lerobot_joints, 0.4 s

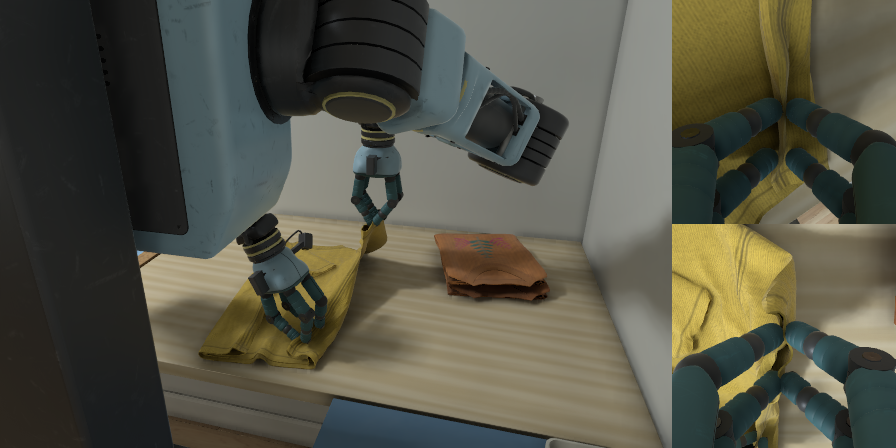R joints 59 36 -65 93 -115 97 -38, 497 -159 135, 0 0 -100, -4 -100 0, 0, tips 18 -7 132, 19 8 132, -19 4 131, -19 -7 133. L joints 42 19 -91 111 -140 67 -16, 263 -100 29, 1 -41 -91, -33 -86 38, 1, tips 19 8 131, 19 -9 131, -19 -11 131, -19 9 131. Torso joints 756. Base. Camera -339 -333 465, 89 27 -38, 28 -96 -2
{"right_j1.pos": 59.0, "right_j2.pos": 35.6, "right_j3.pos": -64.6, "right_j4.pos": 92.7, "right_j5.pos": -114.7, "right_j6.pos": 96.7, "right_j7.pos": -37.8, "right_grip.pos": 0, "right_thumb_x.pos": 17.7, "right_thumb_y.pos": -7.3, "right_thumb_z.pos": 131.8, "right_index_x.pos": 18.6, "right_index_y.pos": 7.8, "right_index_z.pos": 132.4, "right_middle_x.pos": -18.6, "right_middle_y.pos": 3.7, "right_middle_z.pos": 130.8, "right_ring_x.pos": -18.6, "right_ring_y.pos": -6.9, "right_ring_z.pos": 132.7, "left_j1.pos": 42.3, "left_j2.pos": 18.5, "left_j3.pos": -91.0, "left_j4.pos": 110.9, "left_j5.pos": -140.0, "left_j6.pos": 66.9, "left_j7.pos": -16.4, "left_grip.pos": 1, "left_thumb_x.pos": 18.6, "left_thumb_y.pos": 8.5, "left_thumb_z.pos": 131.1, "left_index_x.pos": 18.6, "left_index_y.pos": -8.8, "left_index_z.pos": 131.2, "left_middle_x.pos": -18.6, "left_middle_y.pos": -11.4, "left_middle_z.pos": 130.9, "left_ring_x.pos": -18.6, "left_ring_y.pos": 8.9, "left_ring_z.pos": 131.1, "t1.pos": 756.1, "forward.pos": 0.0, "left.pos": 0.0, "turn_left.pos": 0.0}

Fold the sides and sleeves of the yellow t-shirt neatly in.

{"right_j1.pos": 59.0, "right_j2.pos": 35.6, "right_j3.pos": -64.6, "right_j4.pos": 92.7, "right_j5.pos": -114.7, "right_j6.pos": 96.7, "right_j7.pos": -37.8, "right_grip.pos": 0, "right_thumb_x.pos": 18.5, "right_thumb_y.pos": 24.3, "right_thumb_z.pos": 109.2, "right_index_x.pos": 18.6, "right_index_y.pos": -36.7, "right_index_z.pos": 93.7, "right_middle_x.pos": -18.6, "right_middle_y.pos": -36.5, "right_middle_z.pos": 94.7, "right_ring_x.pos": -18.6, "right_ring_y.pos": 37.7, "right_ring_z.pos": 93.8, "left_j1.pos": 42.3, "left_j2.pos": 18.9, "left_j3.pos": -90.9, "left_j4.pos": 110.9, "left_j5.pos": -139.8, "left_j6.pos": 66.7, "left_j7.pos": -16.6, "left_grip.pos": 0, "left_thumb_x.pos": 18.6, "left_thumb_y.pos": 4.5, "left_thumb_z.pos": 131.2, "left_index_x.pos": 18.6, "left_index_y.pos": -5.7, "left_index_z.pos": 131.5, "left_middle_x.pos": -18.6, "left_middle_y.pos": -3.7, "left_middle_z.pos": 131.5, "left_ring_x.pos": -18.6, "left_ring_y.pos": 0.8, "left_ring_z.pos": 131.7, "t1.pos": 756.1, "forward.pos": 0.2, "left.pos": 0.0, "turn_left.pos": 0.0}
